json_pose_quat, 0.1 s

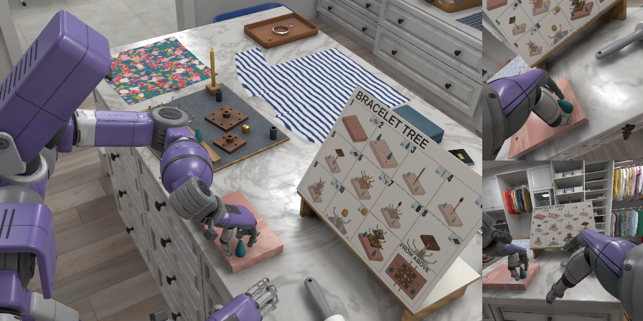R 474 -220 1041, 20 74 -64, 91 11 41, 96, tips 15 -12 123, 21 106 124, 4 106 125, -13 107 122. L 505 -16 952, 0 -1 -100, -93 -36 0, 23, tips 15 -20 124, 15 -73 125, 6 -43 72, -10 -40 65. Base. Camera 388 -826 1904, 11 76 -64, 99 -15 0
{"right": {"position": [0.474, -0.220, 1.041], "rotation": [0.157, -0.537, -0.729, -0.395], "gripper": 0.096, "thumb": [0.015, -0.012, 0.123], "index": [0.021, 0.106, 0.124], "middle": [0.004, 0.106, 0.125], "ring": [-0.013, 0.107, 0.122]}, "left": {"position": [0.505, -0.016, 0.952], "rotation": [0.004, 0.823, -0.568, 0.005], "gripper": 0.023, "thumb": [0.015, -0.020, 0.124], "index": [0.015, -0.073, 0.125], "middle": [0.006, -0.043, 0.072], "ring": [-0.010, -0.040, 0.065]}, "base": [0.000, 0.000, 0.000]}

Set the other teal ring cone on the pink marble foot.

{"left": {"position": [0.505, -0.016, 0.958], "index": [0.015, -0.074, 0.125], "middle": [0.006, -0.044, 0.073]}}
